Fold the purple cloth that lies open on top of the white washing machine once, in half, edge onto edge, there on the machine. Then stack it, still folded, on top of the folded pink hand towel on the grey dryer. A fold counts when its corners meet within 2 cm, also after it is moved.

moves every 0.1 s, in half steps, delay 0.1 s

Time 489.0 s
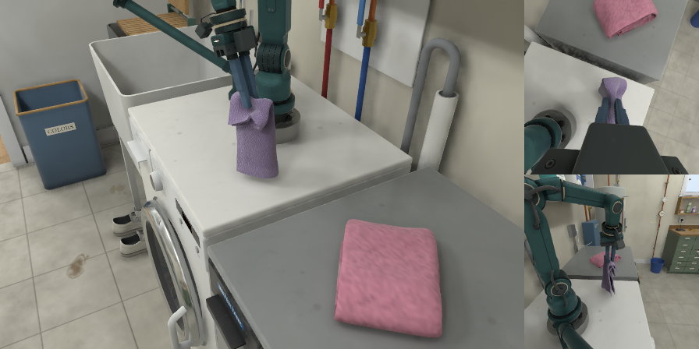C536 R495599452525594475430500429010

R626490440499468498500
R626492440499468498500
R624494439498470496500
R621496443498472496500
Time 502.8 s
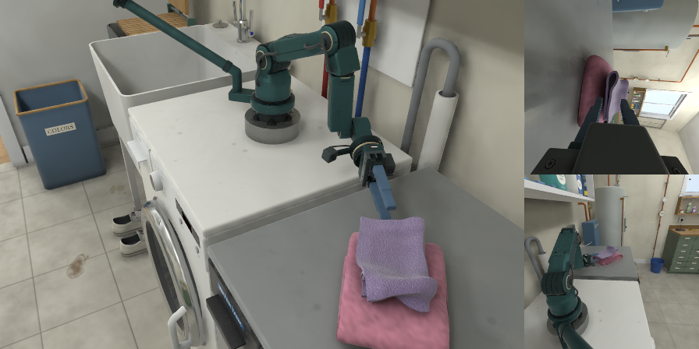C536 R554629401507518402496402482033

R500500500500500500467
hold
R500500500
hold
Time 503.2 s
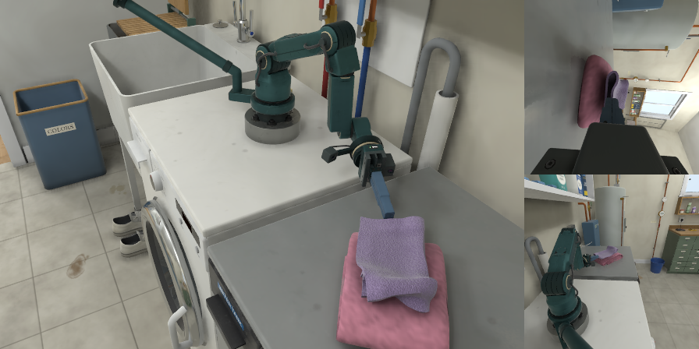C536 R554629401507518402496402482000

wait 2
R499494503502500499500
R500486504
R497474499510502497500
R495466485516504497500
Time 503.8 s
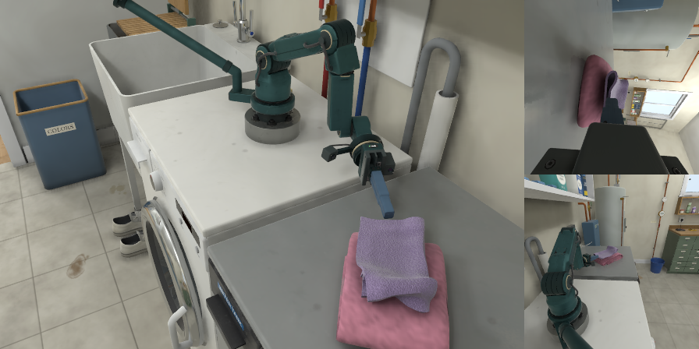C536 R554628401507519402495402481000

R489466461529504495500
R484472436535506494500
R482486418539506494500
R481498411537504493500
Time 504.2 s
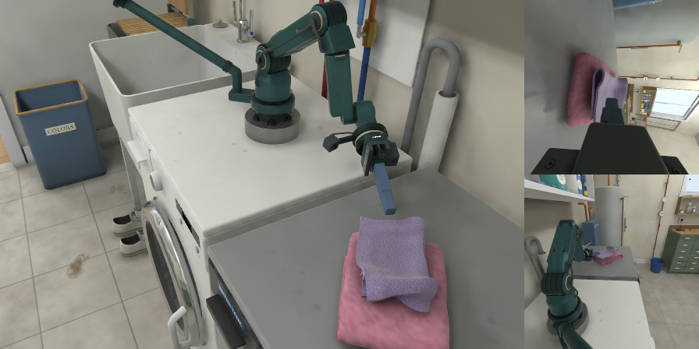C536 R552622394504535406492407465000

R485512416532502493500
R486520427526500494500
R490522444518500496500
R493518463512500496500
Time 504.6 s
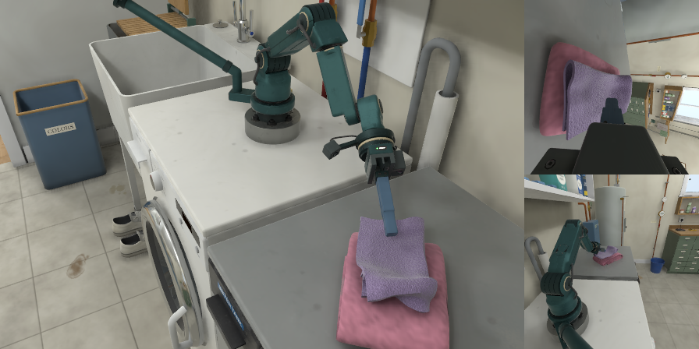C536 R550623381504550414488414450000

R497512481
R498506492
hold
hold
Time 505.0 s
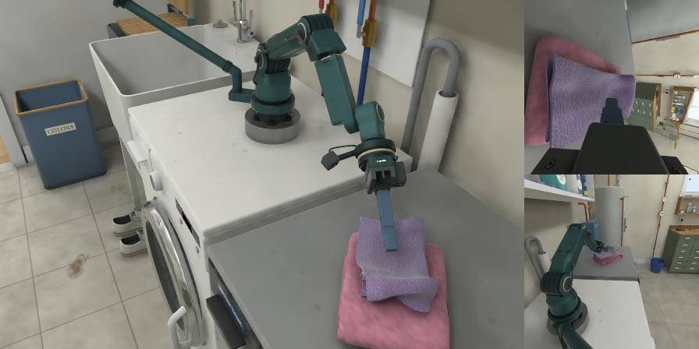C536 R549625376505554416487417446000

hold
R500506500
R500510500
R500514500
R500514500
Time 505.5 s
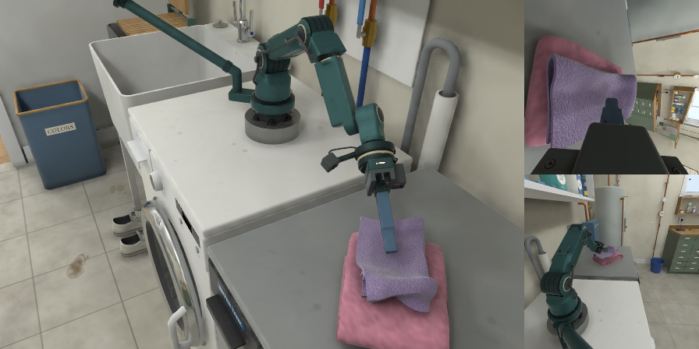C536 R549626376505554416487417446000

R500514500
R500514500
R500516500
R500516500
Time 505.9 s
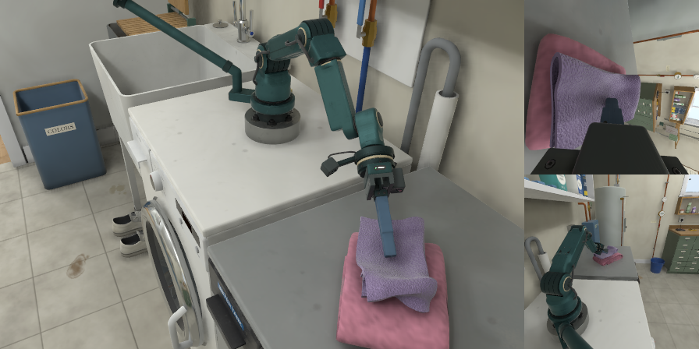C536 R549629376505554416487417446000

R500500500500500500500
hold
hold
hold
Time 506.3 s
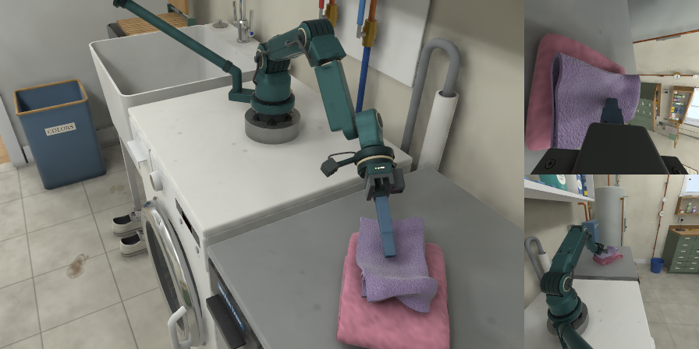C536 R549629376505554416487417446000

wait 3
R502502508
R503502514
hold
hold
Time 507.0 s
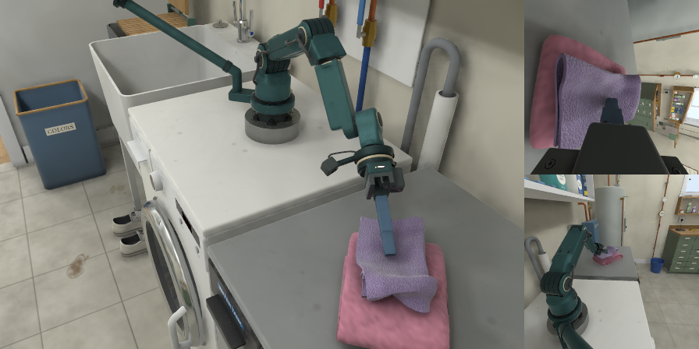C536 R549629378505554416487417446000

hold
hold
R502502513
R504502522
R508502530
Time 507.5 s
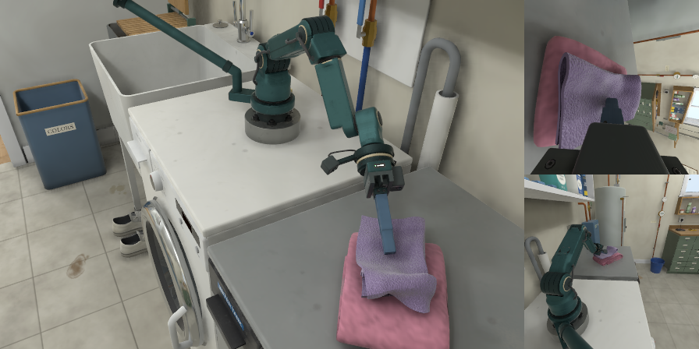C536 R549629379505554416487417446000

R509502531
R509502531
R509502531
R504502522
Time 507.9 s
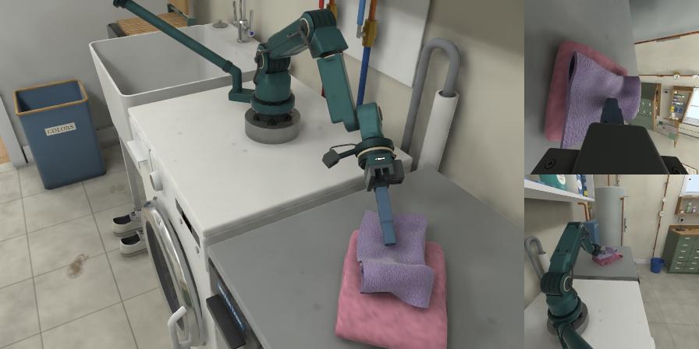C536 R551629384505553416487417446000

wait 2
R501502502
hold
R502502504
R504502512
R506502522
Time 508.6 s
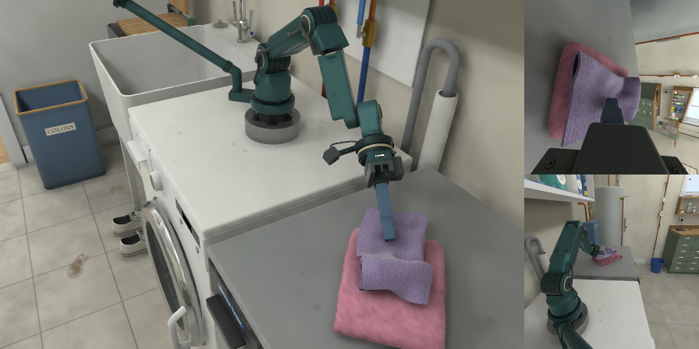C536 R551629386505554416487417446000

R508502530
R509502531
hold
R504502512
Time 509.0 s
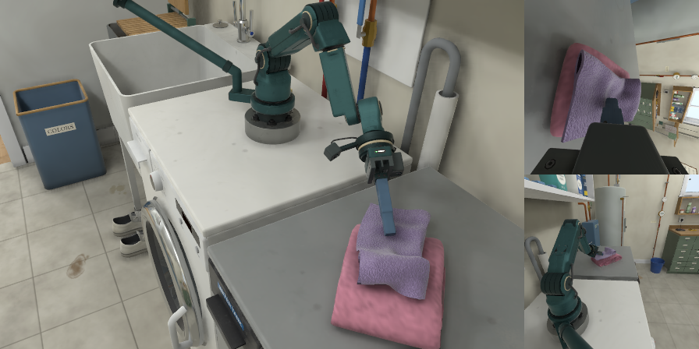C536 R552629390505553416487417446000

hold
hold
hold
R501494502
R501486506502500499510
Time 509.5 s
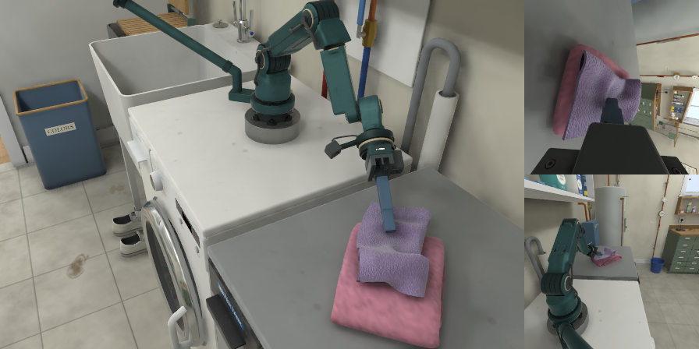C536 R553629391505554416487417446000

R503472514500500500508
R507466528500498500511
R512460547497496499500
R517464565495494498518
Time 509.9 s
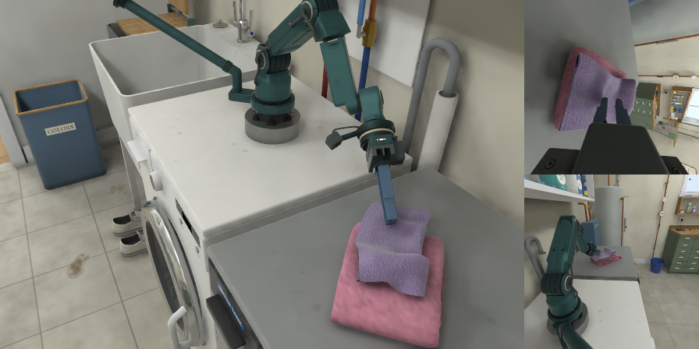C536 R553624394506554416487417446020

R519476580492492497500
R522490585489490496505
R522508581487490497500
R519524571486490498500
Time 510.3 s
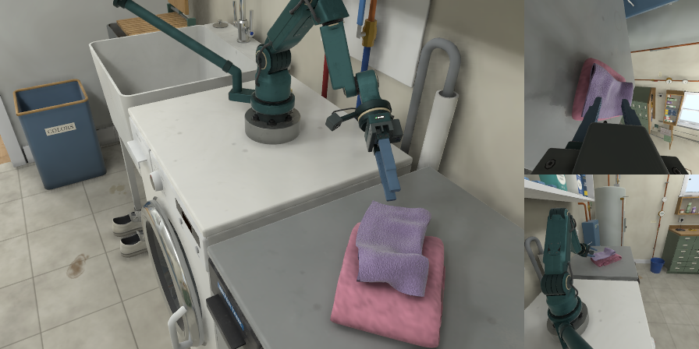C536 R556620407511549414488414450037

R515540553484492499500
R510548538485494501500
R507544523487496502500
R504534513492498502500
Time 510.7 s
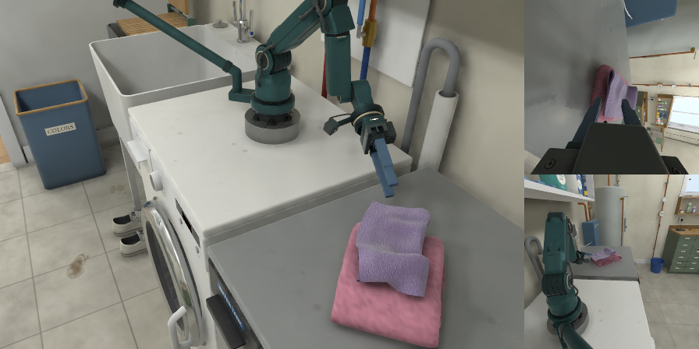C536 R559628417515540410490410458037

R503518505496498500500
hold
R500502500
hold
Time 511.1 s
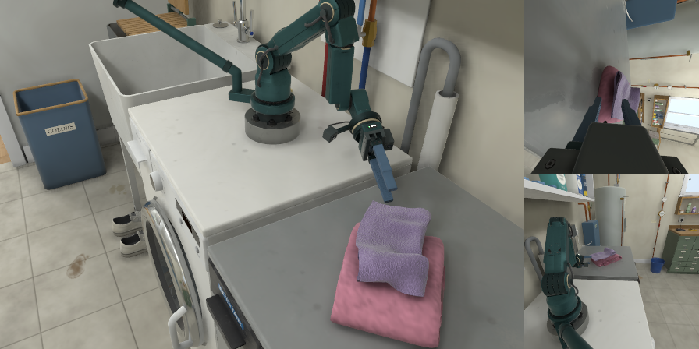C536 R559630418516538409490409460037

hold
R501502488496500502500
R503504474492500502495
R503504461487498502500
R505504455487498502500
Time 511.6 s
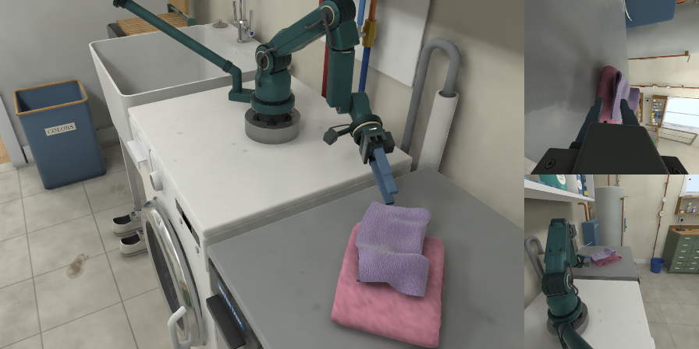C536 R560631415515536408491408462032

R503502456
R503498461
R501492470
R502486481
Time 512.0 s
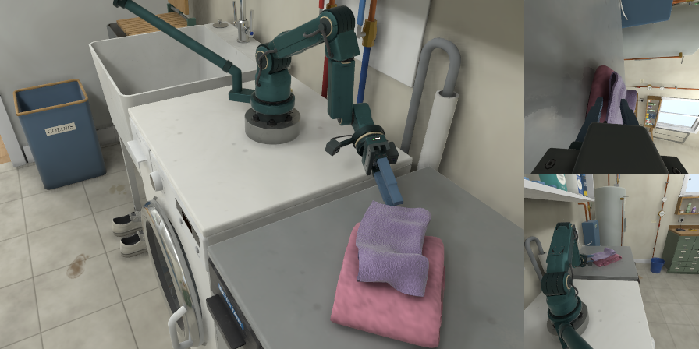C536 R560631408516532407492406467032

R501480488498500501500
R501476493494500501500
R500476491490500503500
R501478488488500504500
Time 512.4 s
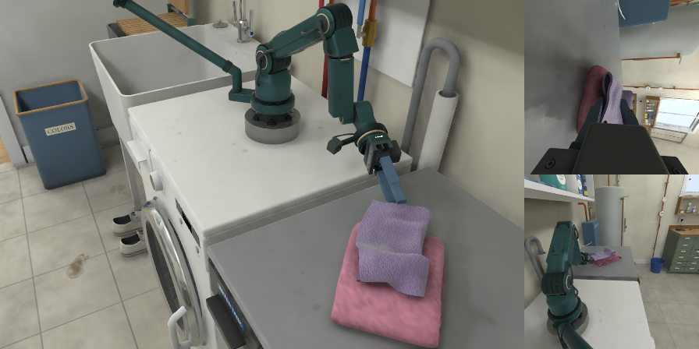C536 R560627406516530406492405468032

R500484482488502504500
R497490477488502504500
R497494475490502503500
R498496479492502502500
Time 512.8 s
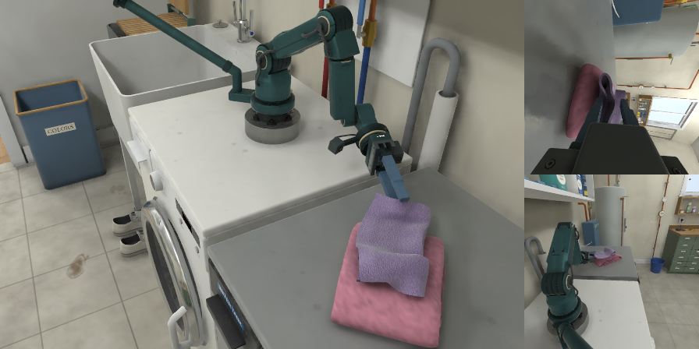C536 R560625402514524404494403475032

R498498487
hold
R499500498498500501500
hold
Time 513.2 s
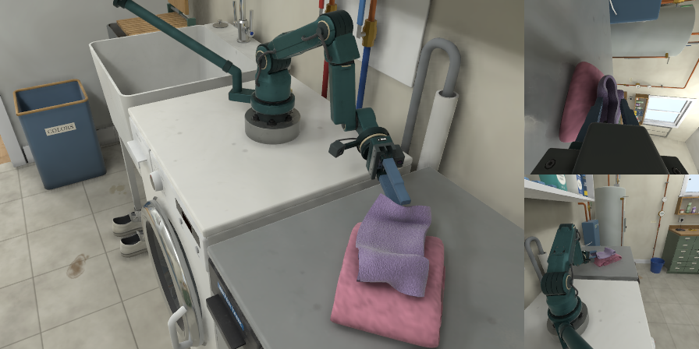C536 R560624400513522403495403478032

R500500500500500500490
R500500500500500500490
R500500500500500500490
R500500500500500500490
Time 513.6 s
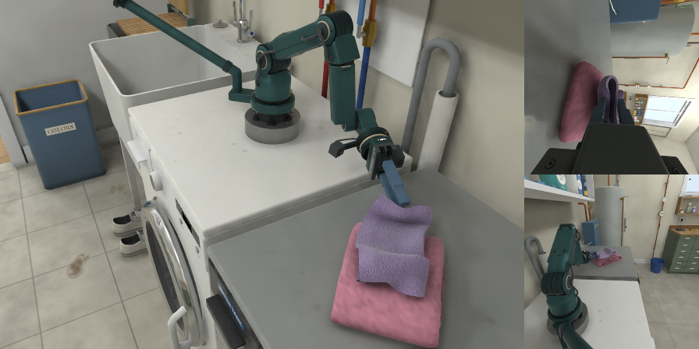C536 R560624400513521403495403478012

R500500500500500500494
R500500500500500500494
R500500500500500500495
hold
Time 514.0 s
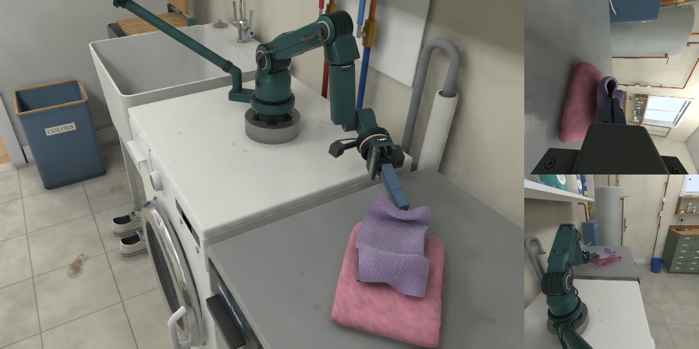C536 R560624400513521403495403478003

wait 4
R501504506502500499500
R503508514504498498500
R507512528508498498500
R510516538512496496500
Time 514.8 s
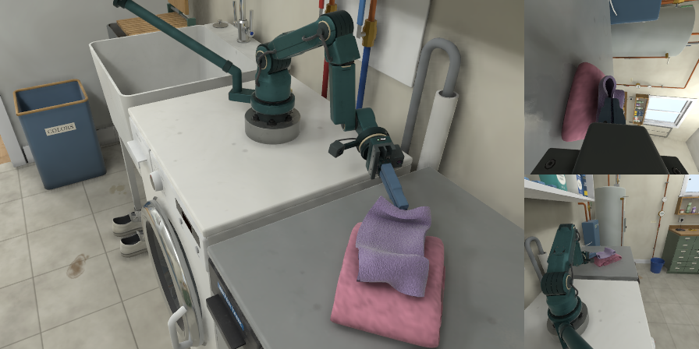C536 R560625402514523404494403476002

R510520544516498497500
R509522545518498496500
R508520543518500496500
R508518539513500496500
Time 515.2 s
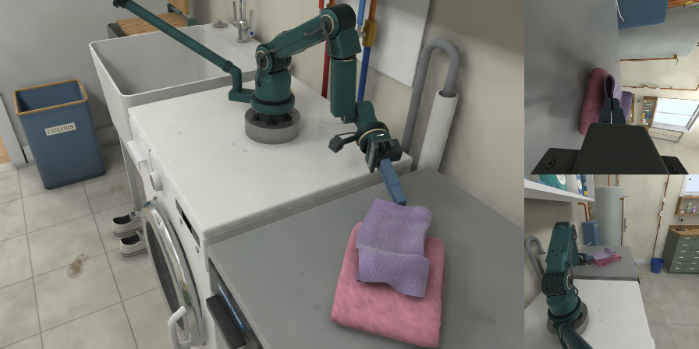C536 R562628409516530406493405468002

R507512532
R504508522504500500500
hold
hold
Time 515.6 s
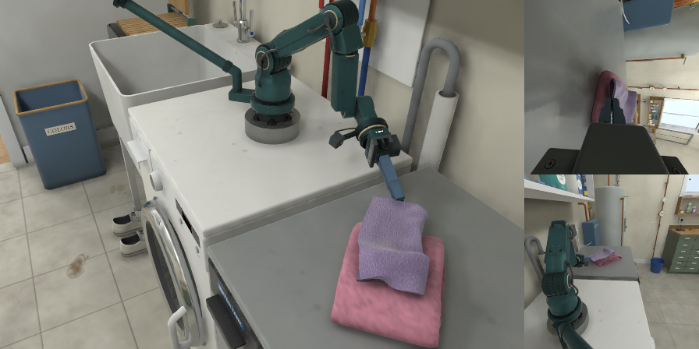C536 R563630414516534408491407464002

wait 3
R498498496497500499500
R498496492496500500500
R496496487494500501500
R495494485494500501500
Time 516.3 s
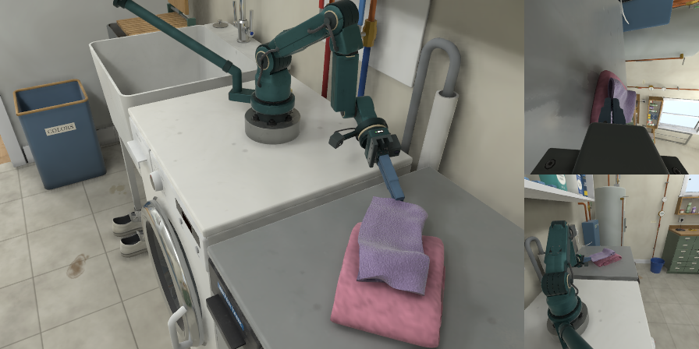C536 R563630414516533407492407465002

R494494483494500501500
R496494487494498501500
R497496490
hold
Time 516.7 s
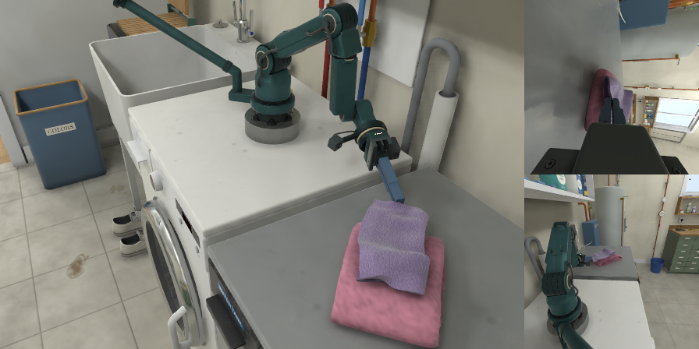C536 R562629411516530406492405469002

R499500498498500501500
R500500500
hold
hold
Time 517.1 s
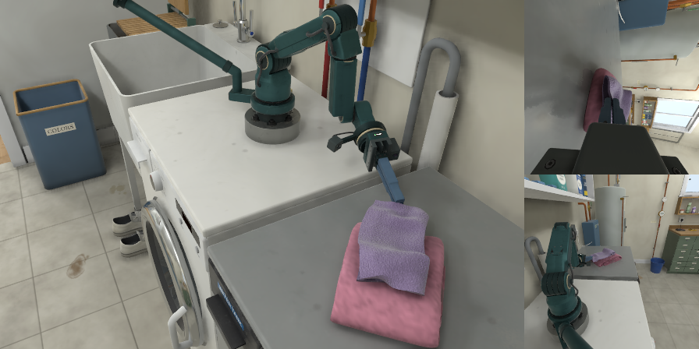C536 R562629411517529406493405470002

R500500500500500500538
hold
hold
hold
R501502502504500498500
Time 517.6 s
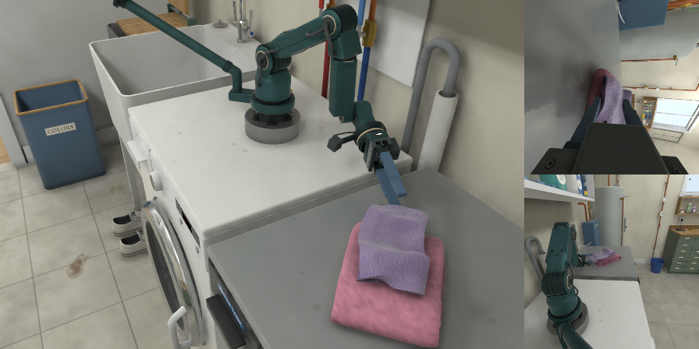C536 R562629411517529406493405470040

R504504504508500498500
R511506508518502496504
R522508509528502493500
R533508504534502492500
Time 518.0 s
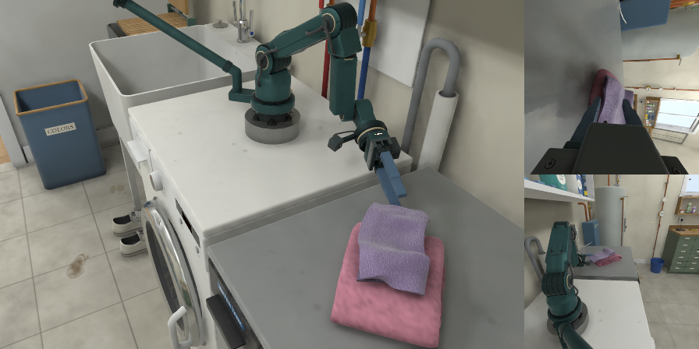C536 R562629411517532407492406466043

R543508497536502491500
R545504491532500493500
R537502489523498493500
R524500490513498496500
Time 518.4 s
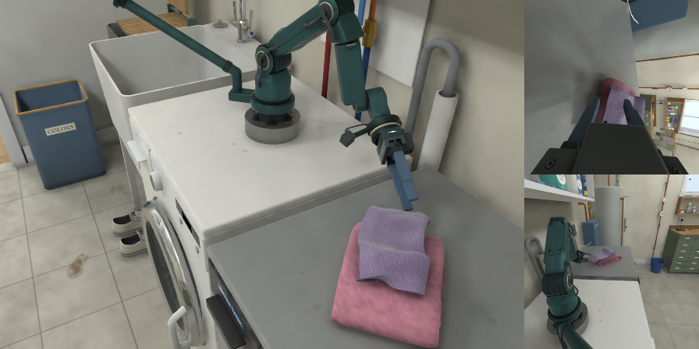C536 R570631411518551416487417446044

hold
hold
hold
R501502497496498500500
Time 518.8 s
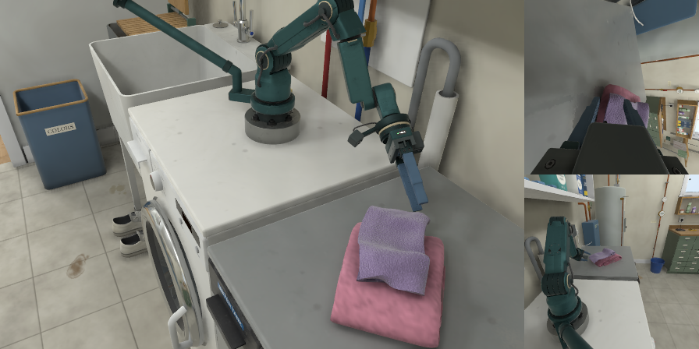C536 R572631410519554418486419443044

R501504493489496501504
R501506488483494502500
R503504483481494503500
R501502479485496501500
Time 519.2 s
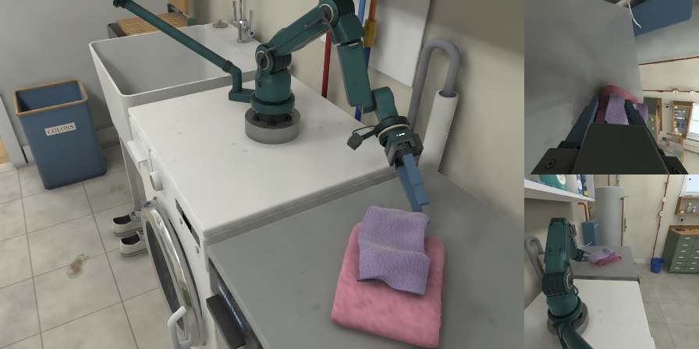C536 R572631408520549415488415448048

R501498475
R500498478
R500498482498500501500
R499500489
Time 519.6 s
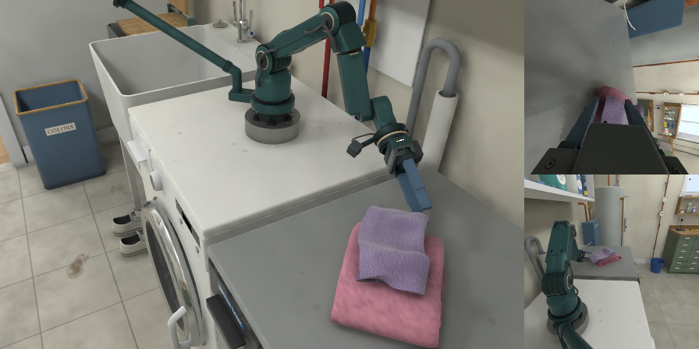C536 R572631405521545413488413452048

hold
hold
hold
R500500500500500500460
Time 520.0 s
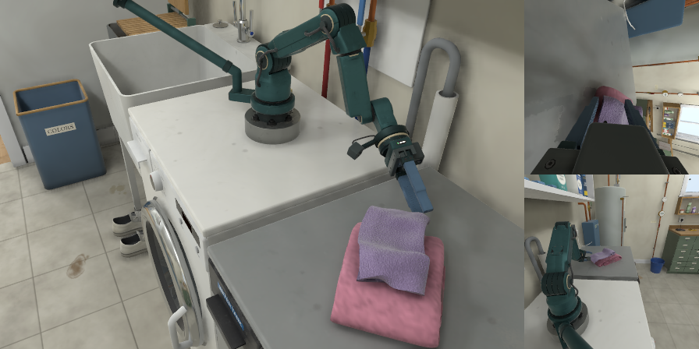C536 R572631404521544413489413453048

R500500500500500500460
R500500500500500500460
hold
R500502500
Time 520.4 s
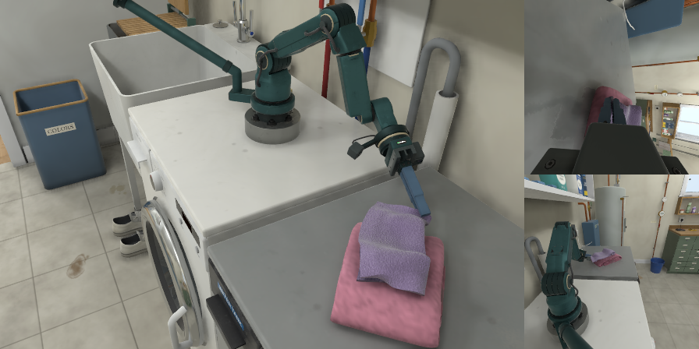C536 R572631404521544413489412453003

hold
R500502500
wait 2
R500500504502500499500
R500498509504498498500
R499494516506498499500
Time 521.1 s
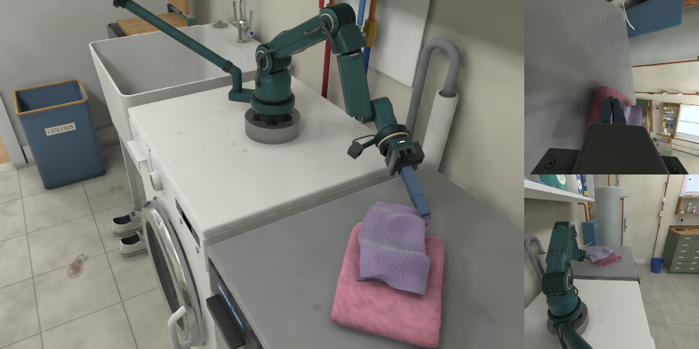C536 R572631404521544413489413453003

R498492523508496498500
R498490528509496496500
R499492534509496496500
R499494534509496496500
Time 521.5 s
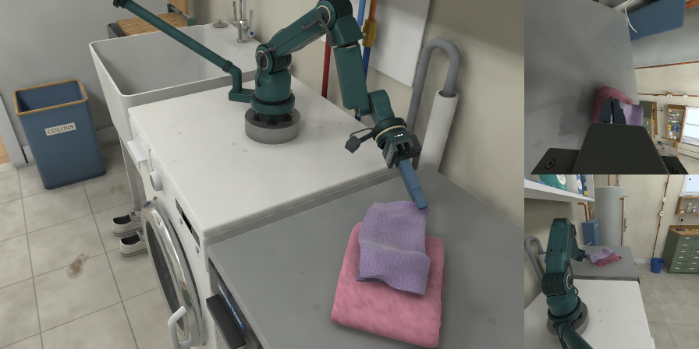C536 R572630408524548416488415449003

R499496534509496496500
R498498528507498496500
R499500521505498497500
hold
